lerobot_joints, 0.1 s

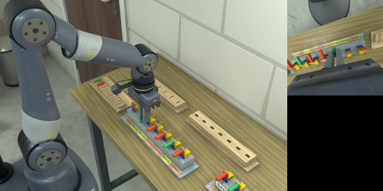R joints 9 13 107 0 61 -5, 380 -52 82, -3 0 -100, 8 100 0, 10. Torso joints 463. Base. Camera -112 -703 827, 47 62 -62, 77 -63 -4
{"j1.pos": 9.2, "j2.pos": 13.3, "j3.pos": 106.8, "j4.pos": -0.1, "j5.pos": 61.4, "j6.pos": -4.7, "grip.pos": 9, "t1.pos": 463.2, "forward.pos": 0.0, "left.pos": 0.0, "turn_left.pos": 0.0}

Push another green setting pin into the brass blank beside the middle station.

{"j1.pos": 9.4, "j2.pos": 13.3, "j3.pos": 106.8, "j4.pos": 0.3, "j5.pos": 61.1, "j6.pos": -5.1, "grip.pos": 18, "t1.pos": 463.2, "forward.pos": 0.0, "left.pos": 0.0, "turn_left.pos": 0.0}
